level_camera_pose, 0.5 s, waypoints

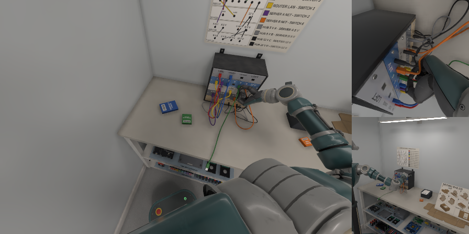R 329 460 507, -65 1 76, 0 100 -1, 0, tips 17 39 107, 19 52 109, 7 44 74, -10 40 66, -21 39 60. Base. Camera 632, 0 82 58, 100 0 0
R582615377435501576500600499000t500500500i500500500m500500500r500500500l500500500 B500500500

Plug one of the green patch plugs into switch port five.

R584614380435503576499600495000t505526481i506476480m500500497r500500496l501500497
